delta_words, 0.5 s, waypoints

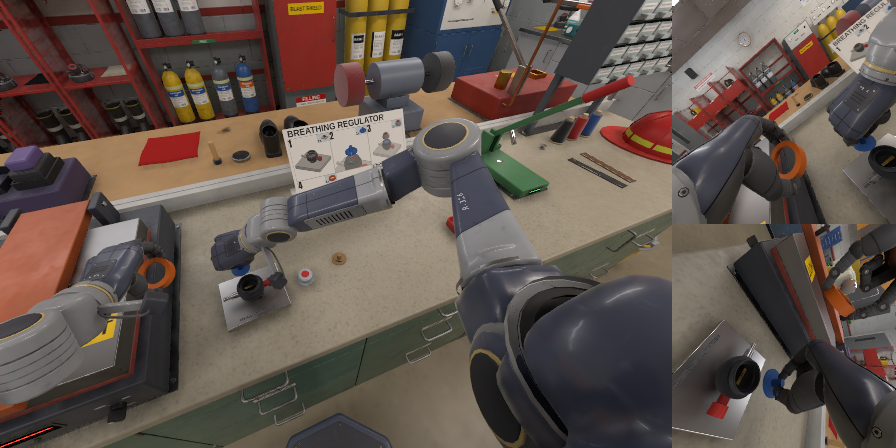R -238 535 362, -15 90 41, -94 0 -34, 1, tips 16 35 123, 16 58 125, 7 45 63, -10 43 56, -22 42 51. L -345 430 271, -8 91 40, 24 41 -88, 53, tips 15 -12 124, 23 -79 125, 6 -79 126, -10 -43 56, -22 -42 51. Base. Head -22 47. Camera 650, 0 73 68, 100 0 0

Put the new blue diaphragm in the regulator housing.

R right 22 down 3 near 31 ccw 2 close 1t502512496i502488496m500500500r500500500l500500500 L up 2 close 15t500480497i499509499m500511498r500501500l500500500 B500500500
